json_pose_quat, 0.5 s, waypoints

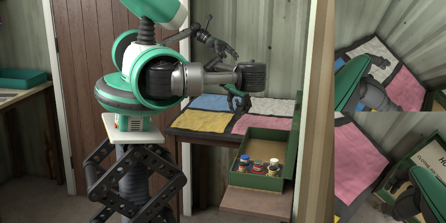R 439 58 908, 0 0 -100, 91 -42 -1, 26, tips 15 27 125, 24 68 125, 6 67 125, -10 40 66, -22 39 60. L 543 427 1063, 2 -90 -44, -93 -18 32, 96, tips 15 12 123, 23 -106 124, 6 -106 125, -10 -40 66, -22 -39 59. Base. Camera -241 -1381 1487, 24 91 -34, 96 -26 -3
{"right": {"position": [0.439, 0.058, 0.908], "rotation": [0.003, -0.841, -0.540, 0.001], "gripper": 0.026, "thumb": [0.015, 0.027, 0.125], "index": [0.024, 0.068, 0.125], "middle": [0.006, 0.067, 0.125], "ring": [-0.010, 0.040, 0.066], "little": [-0.022, 0.039, 0.060]}, "left": {"position": [0.543, 0.427, 1.063], "rotation": [0.434, 0.705, -0.470, 0.306], "gripper": 0.096, "thumb": [0.015, 0.012, 0.123], "index": [0.023, -0.106, 0.124], "middle": [0.006, -0.106, 0.125], "ring": [-0.010, -0.040, 0.066], "little": [-0.022, -0.039, 0.059]}, "base": [0.000, 0.000, 0.000]}

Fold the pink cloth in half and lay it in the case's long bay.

{"right": {"middle": [0.007, 0.067, 0.125], "ring": [-0.010, 0.041, 0.065]}, "left": {"position": [0.608, 0.321, 0.969], "rotation": [0.295, 0.630, -0.688, 0.206], "little": [-0.021, -0.039, 0.059]}, "base": [0.000, 0.000, 0.001]}
